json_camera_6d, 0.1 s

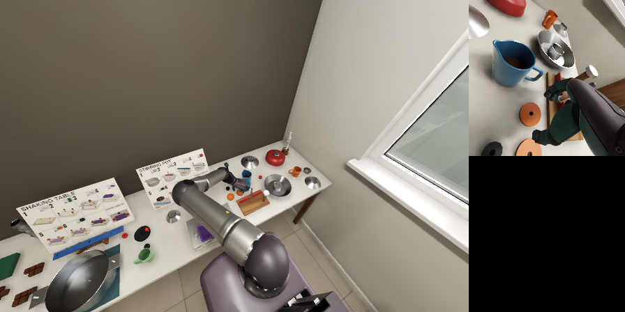R 40 232 1084, 0 71 71, 100 -5 5, 68, tips 15 5 124, 24 88 125, 7 88 125, -10 40 66, -21 39 59. Base. Camera 989, 0 -71 -71
{"arm": {"position": [0.040, 0.232, 1.084], "rotation": [-0.073, -0.707, 0.704, 0.997, -0.051, 0.052], "gripper": 0.068, "thumb": [0.015, 0.005, 0.124], "index": [0.024, 0.088, 0.125], "middle": [0.007, 0.088, 0.125], "ring": [-0.010, 0.040, 0.066], "little": [-0.021, 0.039, 0.059]}, "base": [0.000, 0.000, 0.000]}

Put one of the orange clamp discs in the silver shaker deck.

{"arm": {"position": [0.040, 0.243, 1.103], "rotation": [-0.073, -0.700, 0.710, 0.997, -0.052, 0.052], "gripper": 0.068, "thumb": [0.015, 0.005, 0.124], "index": [0.023, 0.088, 0.125], "middle": [0.007, 0.089, 0.126], "ring": [-0.010, 0.040, 0.066], "little": [-0.021, 0.039, 0.059]}, "base": [0.000, 0.000, 0.000]}
